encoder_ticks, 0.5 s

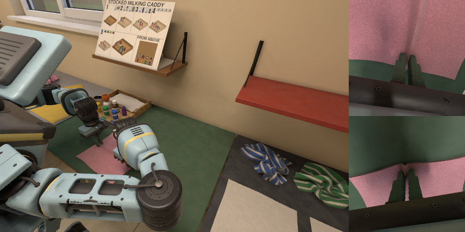R joints 138 71 -104 135 -87 82 -24, 385 -282 16, 1 7 -100, -100 5 0, 8. L joints 118 4 -83 104 -96 93 5, 398 -73 16, 0 -8 -100, -100 7 0, 7. Torso joints 286. Base. Camera 58 -664 607, 73 38 -57, 50 -87 5
3617,2853,860,3579,1061,2981,1771,8,3386,2099,1103,3233,958,3112,2105,7,286,0,0,2048

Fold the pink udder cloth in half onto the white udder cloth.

3635,2854,882,3578,1094,3005,1769,8,3402,2097,1120,3232,978,3127,2108,8,286,0,0,2048
